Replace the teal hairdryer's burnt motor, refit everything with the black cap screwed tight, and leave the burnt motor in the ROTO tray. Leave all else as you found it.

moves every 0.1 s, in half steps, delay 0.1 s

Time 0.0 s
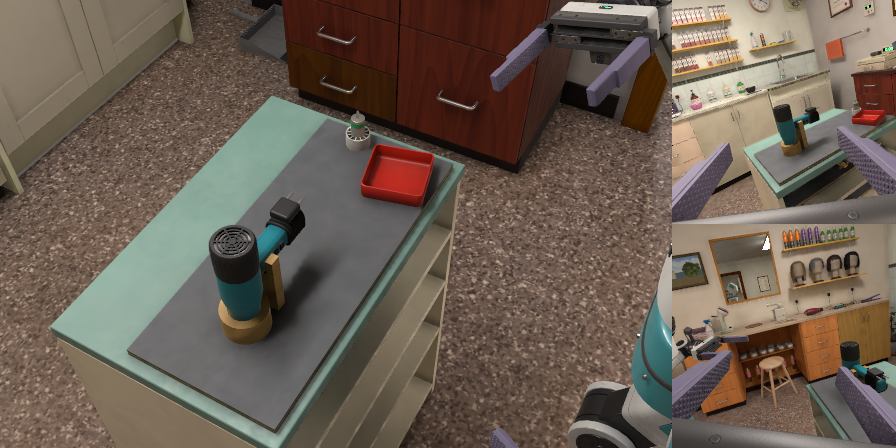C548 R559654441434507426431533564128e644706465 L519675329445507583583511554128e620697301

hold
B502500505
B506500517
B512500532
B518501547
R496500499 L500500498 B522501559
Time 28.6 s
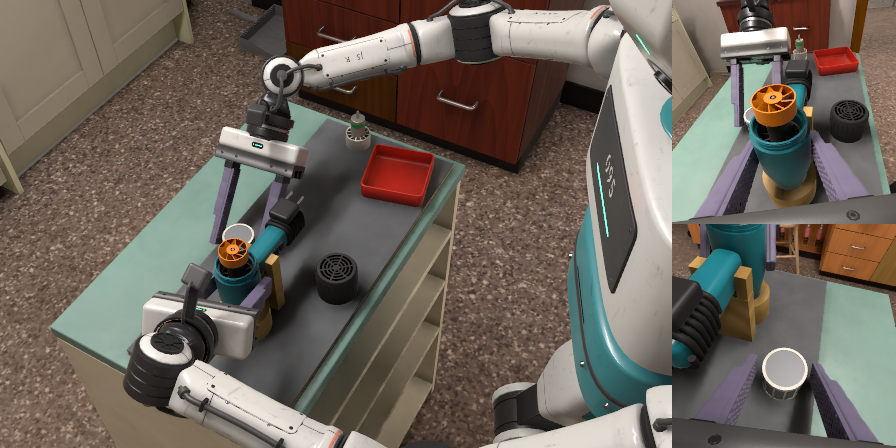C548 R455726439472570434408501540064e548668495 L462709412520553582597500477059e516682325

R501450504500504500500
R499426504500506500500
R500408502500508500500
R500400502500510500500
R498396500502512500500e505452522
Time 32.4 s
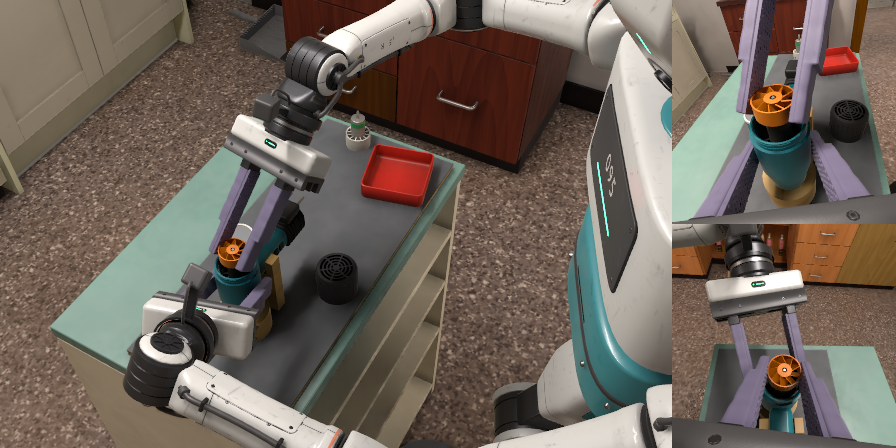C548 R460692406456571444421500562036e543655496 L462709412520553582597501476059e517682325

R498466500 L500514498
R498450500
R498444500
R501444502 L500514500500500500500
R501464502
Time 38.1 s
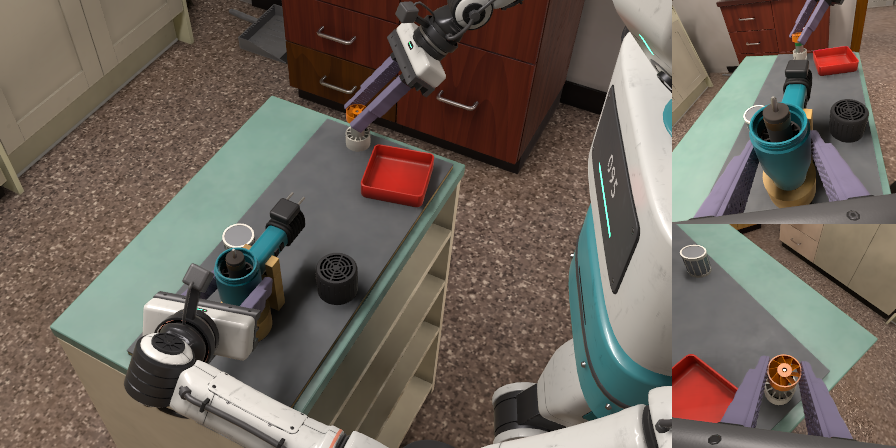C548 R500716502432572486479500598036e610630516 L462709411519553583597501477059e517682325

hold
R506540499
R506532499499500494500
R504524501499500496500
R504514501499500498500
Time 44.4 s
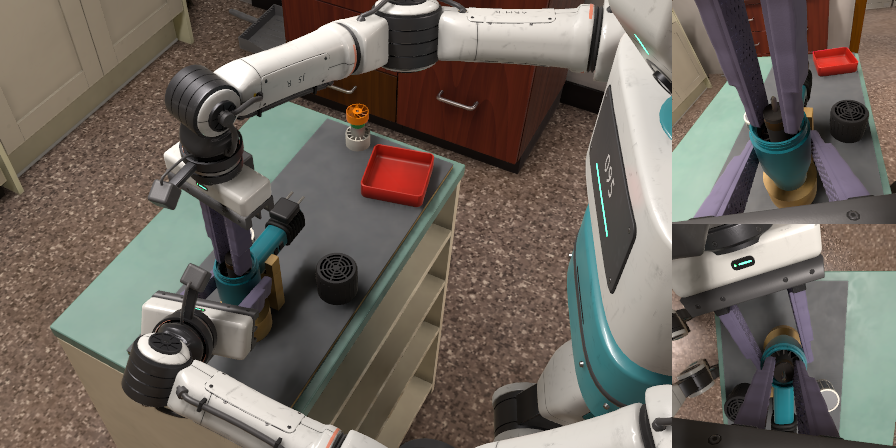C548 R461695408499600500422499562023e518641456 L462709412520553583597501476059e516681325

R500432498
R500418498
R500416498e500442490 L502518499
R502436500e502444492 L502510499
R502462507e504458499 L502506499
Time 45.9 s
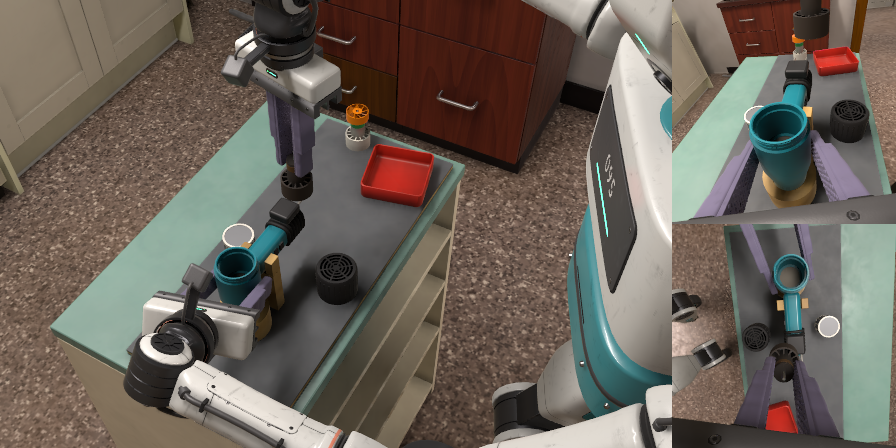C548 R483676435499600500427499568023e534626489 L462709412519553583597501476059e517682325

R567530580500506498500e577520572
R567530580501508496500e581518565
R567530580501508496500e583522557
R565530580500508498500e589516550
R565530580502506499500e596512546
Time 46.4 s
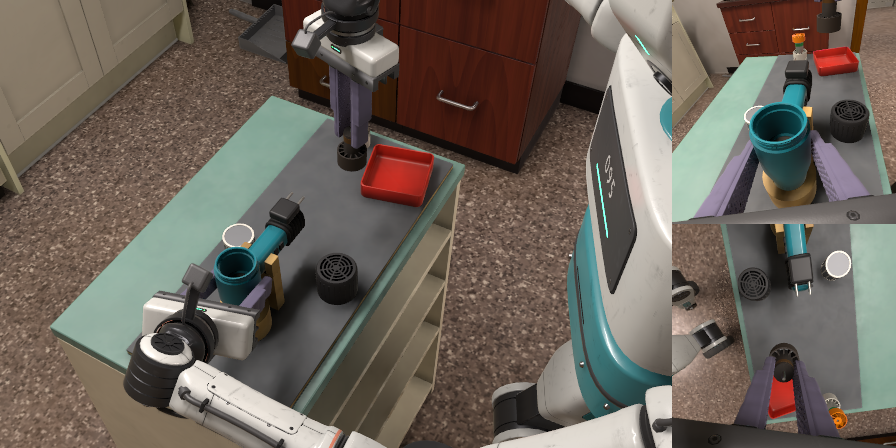C548 R502685457499600499432500573023e556632508 L462709412519553583597501476059e517682325

R562532575500506498500
R556540567500508498500
R545550554500508498500
R531560534502506499500
R514556518502504500500
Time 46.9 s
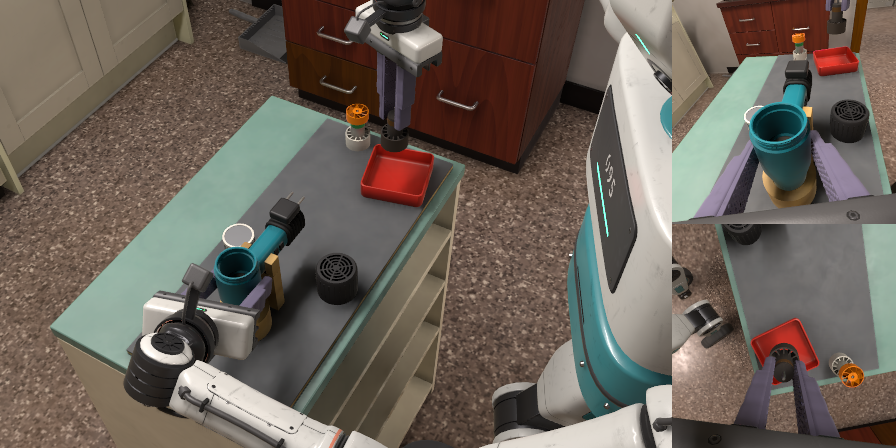C548 R517696476500600499437501578023e580636517 L462709412519553583597501476059e517682325

R504540507
R500524500500502500500
hold
hold
R500498500
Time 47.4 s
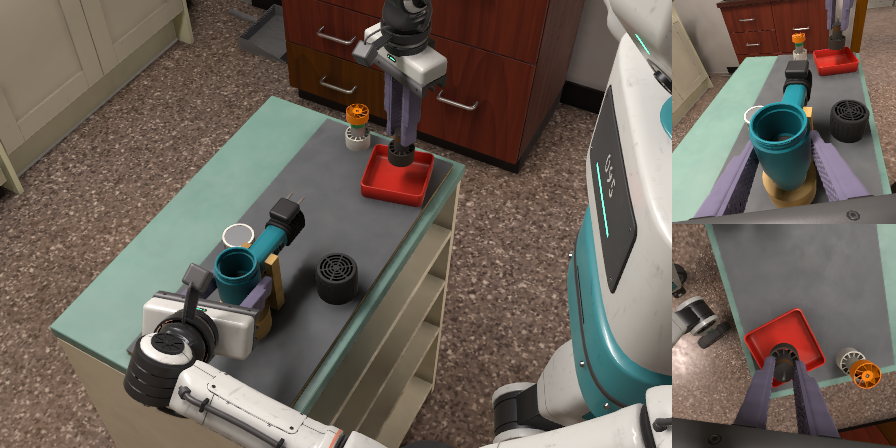C548 R519706478500600500439500579023e583638518 L462709412519553583597501476059e517682325

hold
R500504500
R500512500
R500524500
R499540498
R499546498
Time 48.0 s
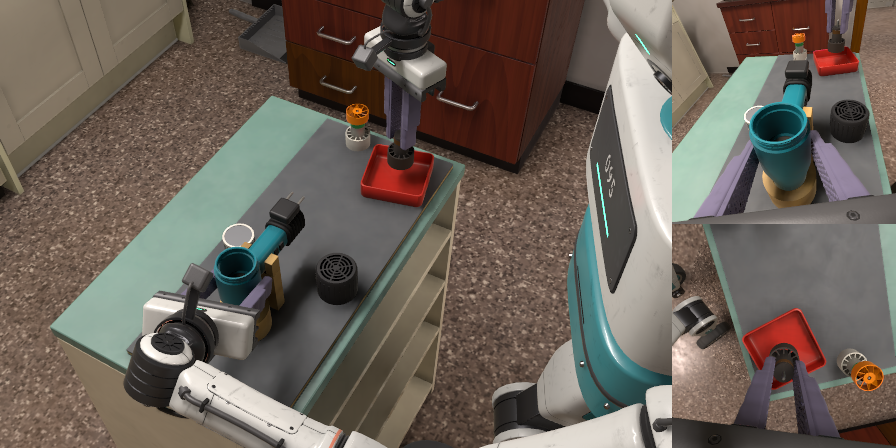C548 R519708478500600500439500579023e583638518 L462709412519553583597501476059e517682325

R500542500
R500530500500500500500
R500518500
R500524500500500500521
hold
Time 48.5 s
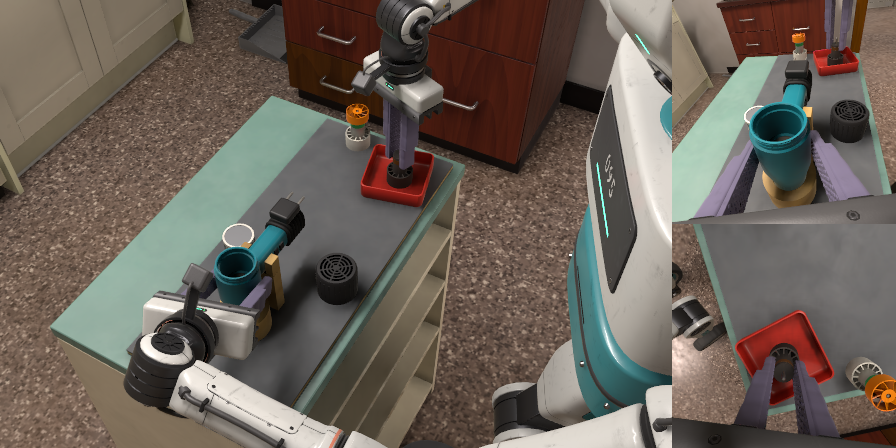C548 R519718478501600500439500579023e582640517 L462709412519553583597501476059e517682325

hold
L500500498
hold
hold
R498494500
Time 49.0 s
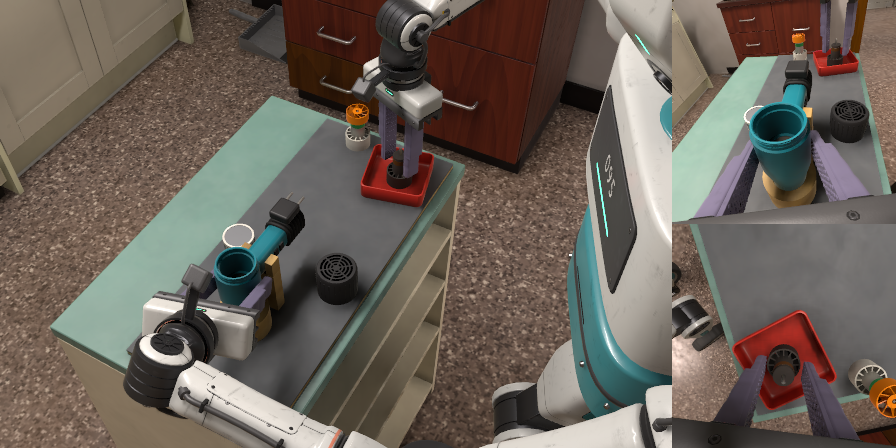C548 R519721478501600500439500579044e582641517 L462709412520553583597501476059e517682325

R498484500
R500468500
R500450502
R491444512500496500516
R479450528500490500500
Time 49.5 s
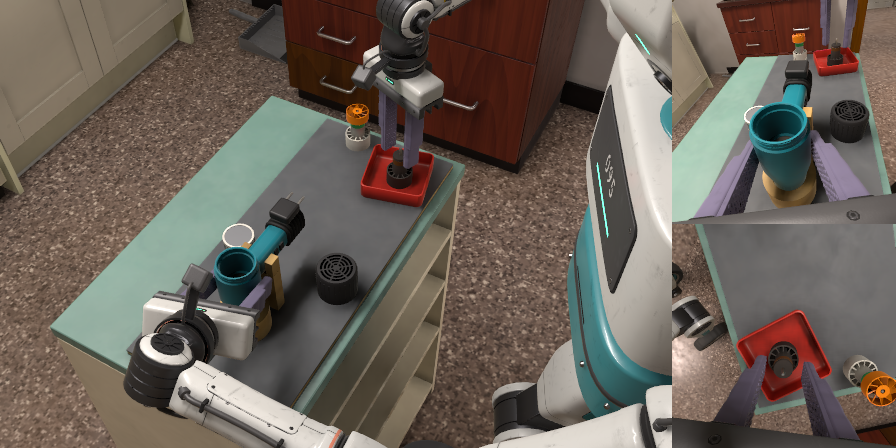C548 R519714478500600500439500579044e582639517 L462709412520553583597501476059e517682325

R468468548500484500500
R455486567500476500500
R449498576500474500500
R449504574500474500500
R459506560502480500500
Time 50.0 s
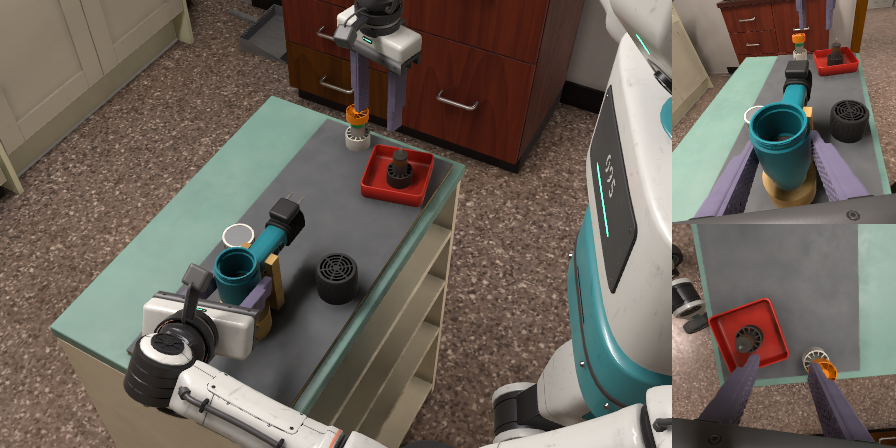C548 R509706493500600499426501567060e580639517 L462709412520553583597501476059e517682325

R474504539502486500500
R485502521
R494500509501498502500
hold
hold
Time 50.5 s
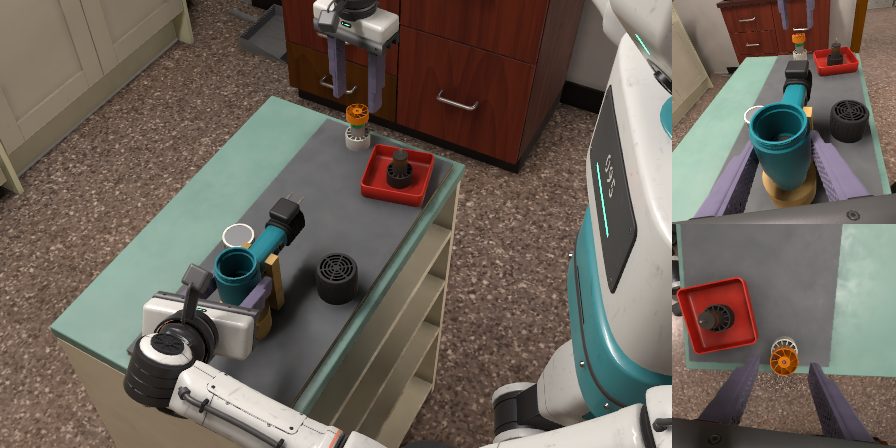C548 R502707502500600500419500558060e576639516 L462709412520553583597501476059e517682325

R500506500500500500492
R500514500
R500526500
R498532500
R500534502
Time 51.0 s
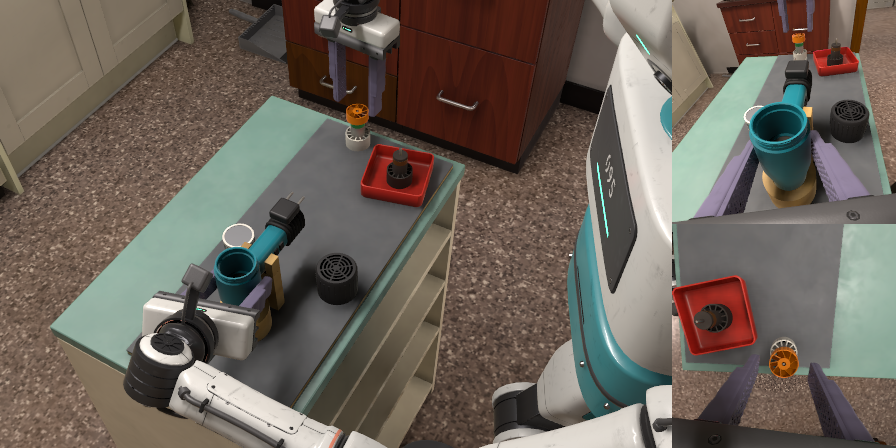C548 R502710502500600500419500558060e576640516 L462709412520553583597501476059e517682325

R498528501 L500502498500500498500
R500520500
R500510500500500500460 L499502498
R500504500500500500460 L499502498501500496500
R500500500500500500490
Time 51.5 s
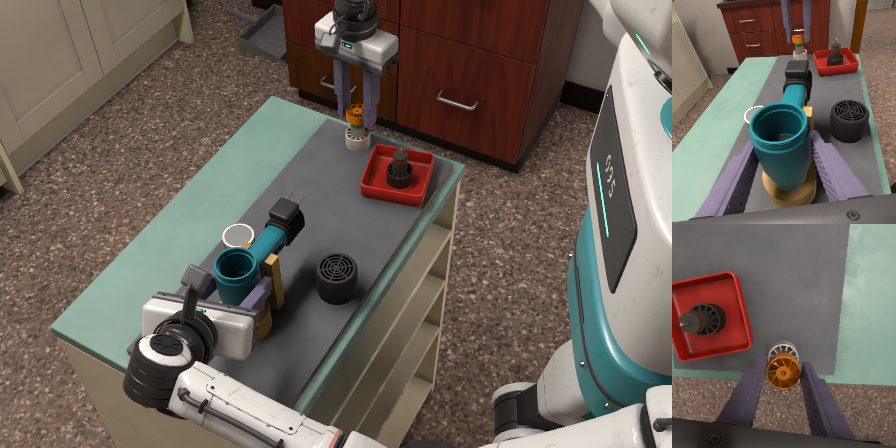C548 R502717503500600500419500558037e576641516 L462709412520552583597501476059e516682325

R500496500500500500490 L500502498
R500486500500500500490
R498470500e500484502
R498456500e500482500
R500440498
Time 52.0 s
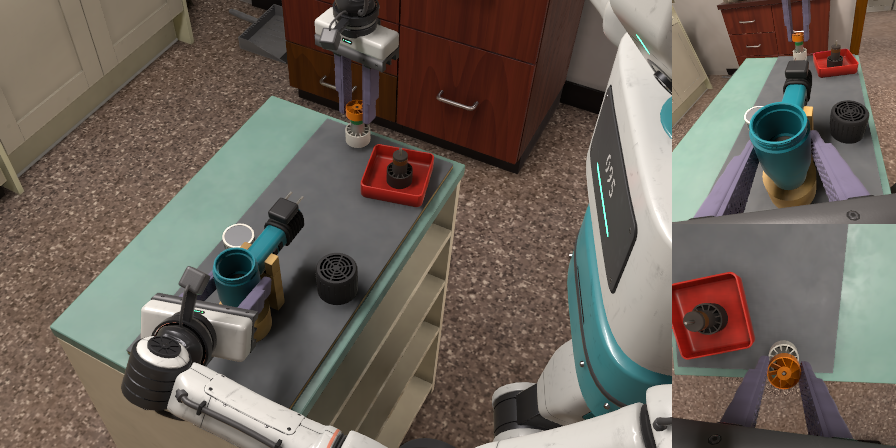C548 R502714503500600500419500558037e576640516 L462709411520552583597500476059e516682325

R499428496
R492424484
R485432468
R475448442
R466462422500502500500
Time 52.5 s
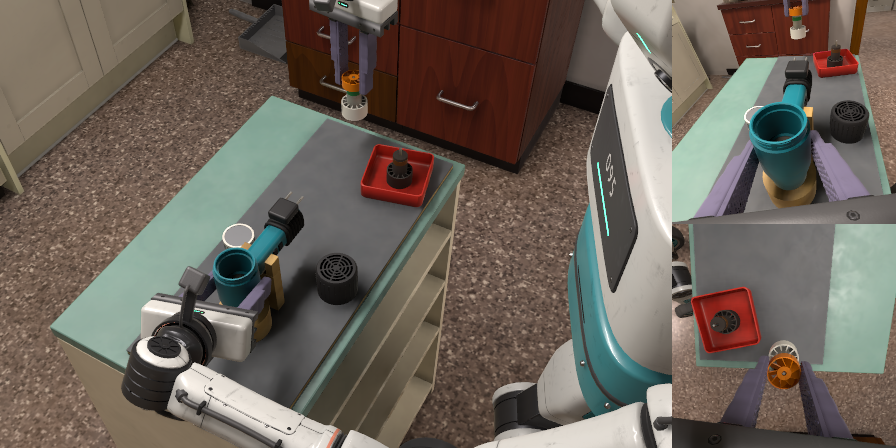C548 R501695499500600500419500558037e574636516 L462709411520552583597500476059e516681325

R460474410
R458478403
R458480401500502500500e430484465
R458480403
R455480405
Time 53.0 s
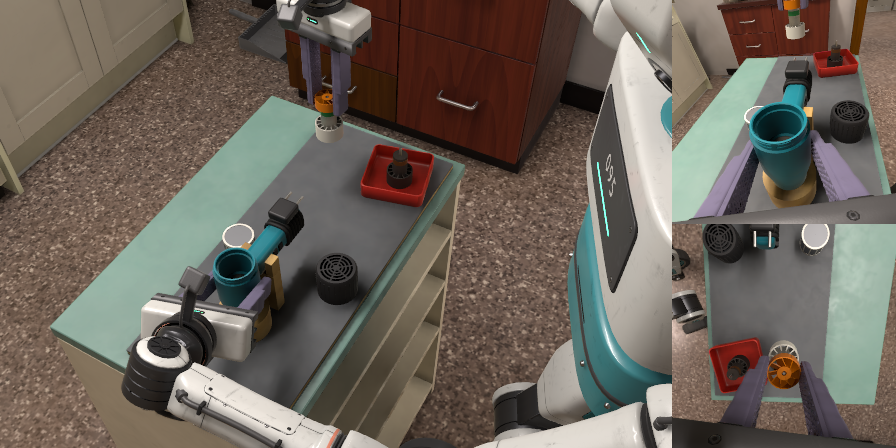C548 R490688475500600500420500560037e556633508 L462709411520552583597500476059e516682325

R458480403
R458480401
R458480403
R458480403500502500500
R458480403
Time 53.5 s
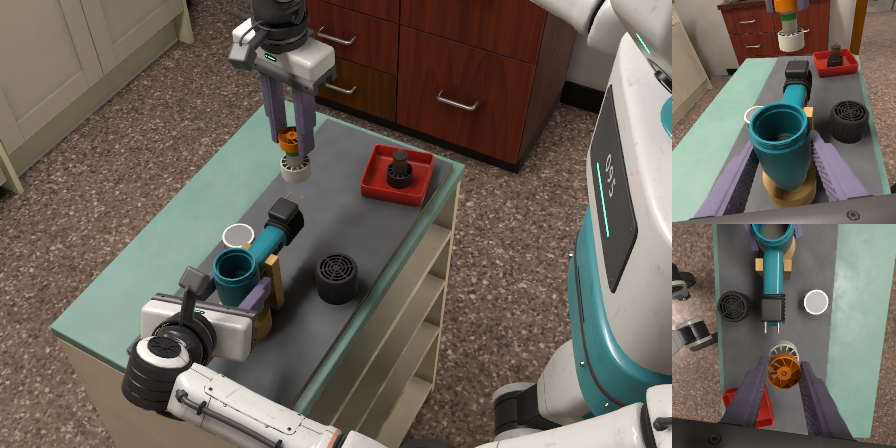C548 R478682448501600500420500560037e536630493 L462709411520552583597500476059e516682325

R456480403500502502500
R456480403
R457480405
R460486410
R467500424
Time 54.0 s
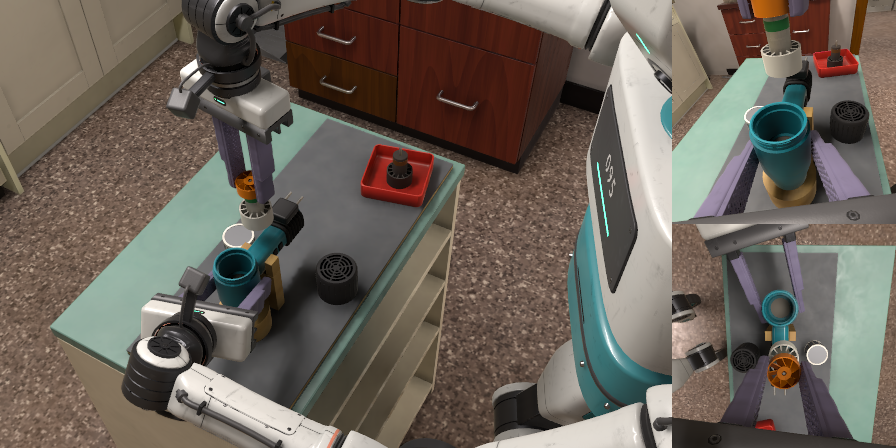C548 R467677421501600500421501561037e522625468 L462709411520552583597500476059e516682325

R476514445500502502500
R485520470
R493518486
R499512498
R500504500
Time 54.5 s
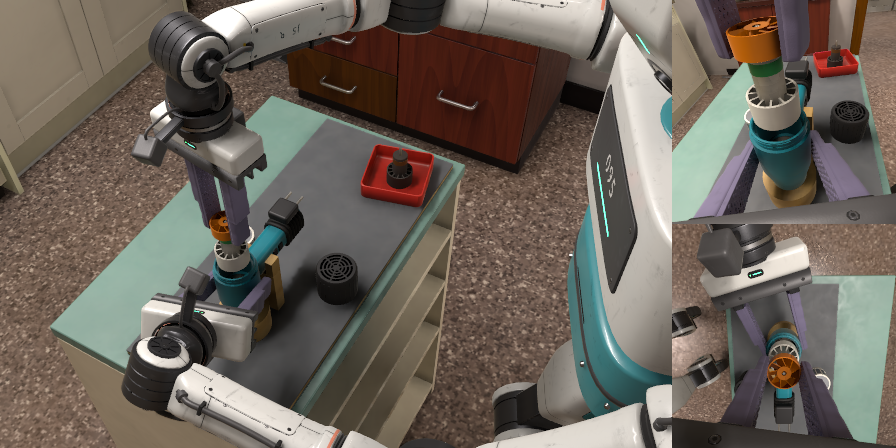C548 R461680408500600500422500562037e518626455 L462709411520552583597500476059e516682325

hold
hold
R500502500
R500504500
R500508502
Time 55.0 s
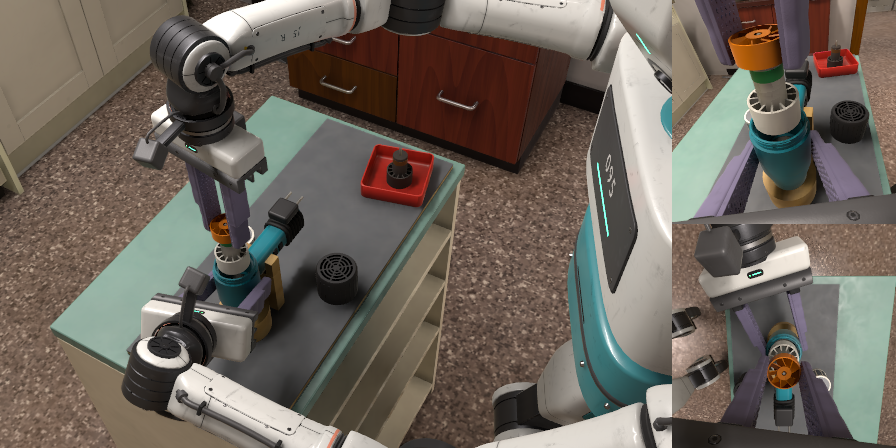C548 R461681408500600500421500562037e518626455 L462709411520552583597500476059e516682325

R500510502501500502500
R500510500
R500506500
R500502500
hold
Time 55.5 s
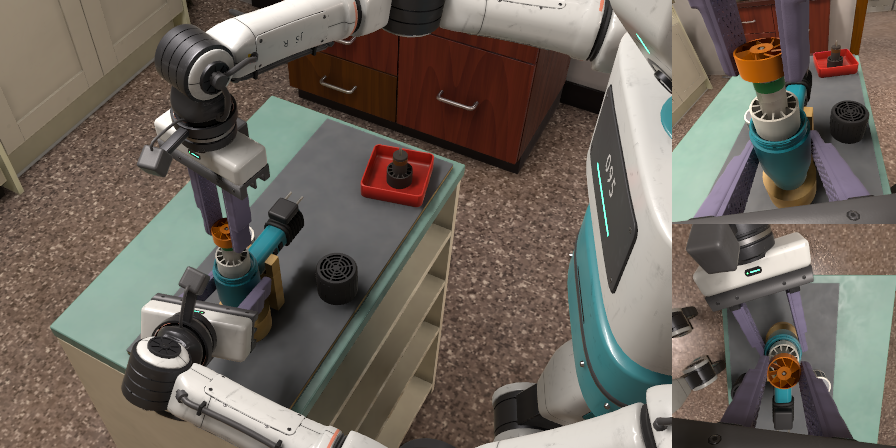C548 R461683408499600501421499562037e518627456 L462709411520552583597500476059e516682325

hold
R500500500
hold
R500502500
R500506500
R500514500
R500520500
R500530500
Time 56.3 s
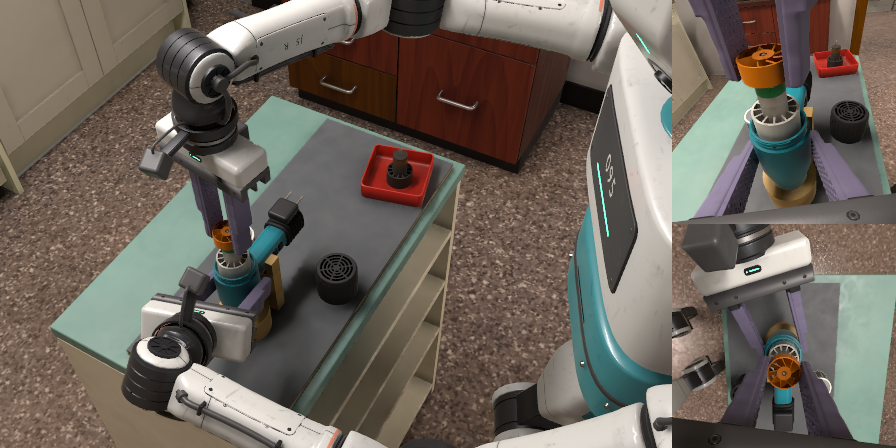C548 R461684408499600501421499562037e518628456 L462709411520552583597500477059e516682325

R500542500
R500544500
R500536500
hold
R500522500
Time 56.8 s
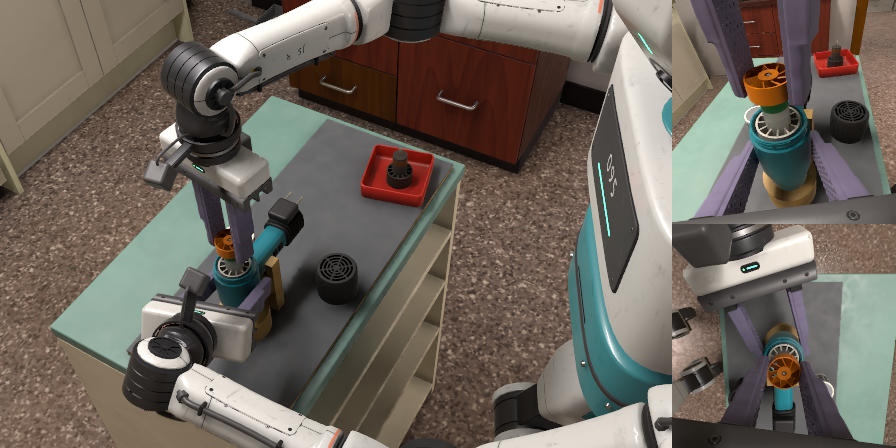C548 R461688408499600501422499562037e518630457 L462709411520552583597500477059e516682325

hold
hold
R500524500
R500532500
R500542500
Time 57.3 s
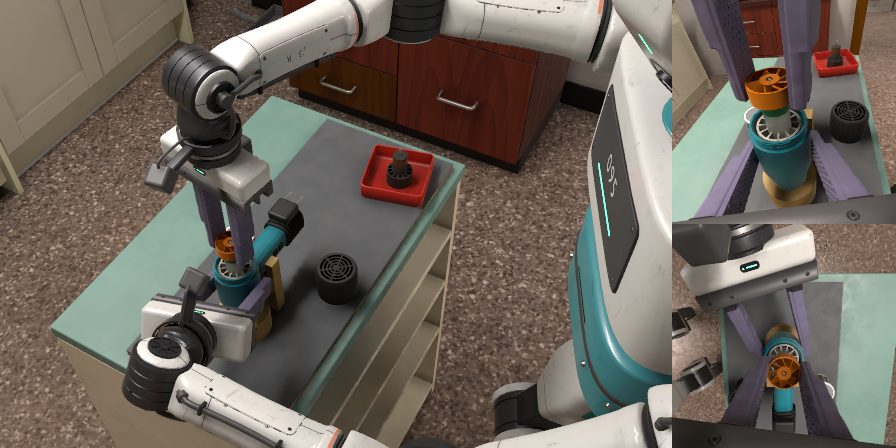C548 R461689408498600501422498562037e518631457 L462709411520552583597500477059e516682325

R500546502500500498500
R500544500
R500536500
R500532500
hold
R500522500
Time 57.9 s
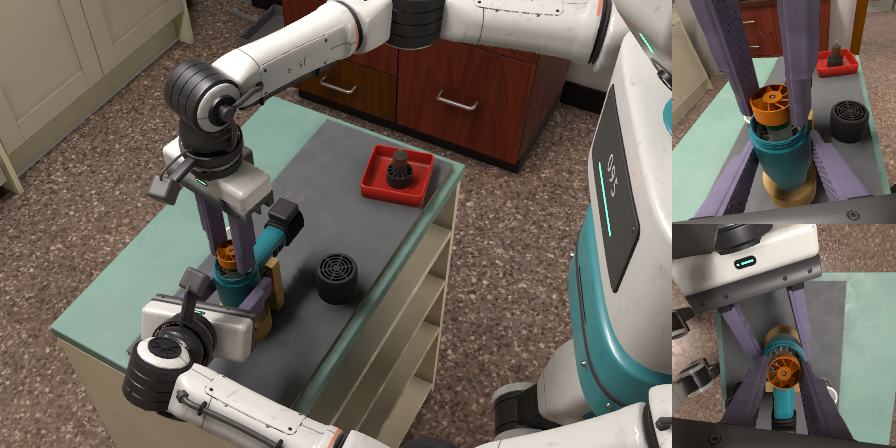C548 R461693408499600500422499562037e518633457 L462709411520552583597500477059e516681325

R500512500
R500502500
R500494500
hold
R500494500
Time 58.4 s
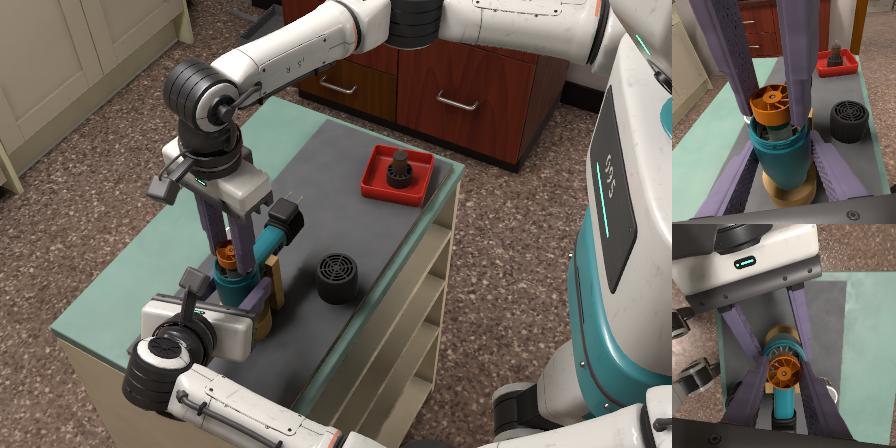C548 R461693408499600501422499562037e518633457 L462709411520552583597500477059e516682325

hold
hold
R500500500
R500506500500500500517
R500508500
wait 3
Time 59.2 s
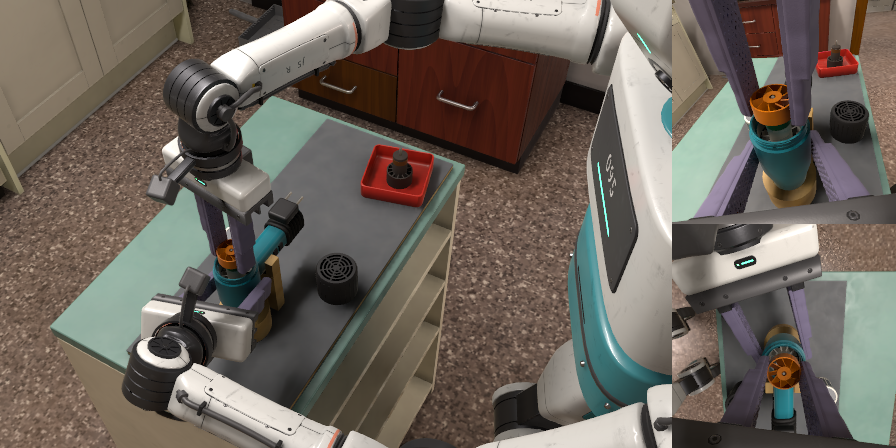C548 R461693408499600501422499562041e518633457 L462709411520552583597500476059e516682325

hold
R502500500
R500492500
R500480500
R500462500
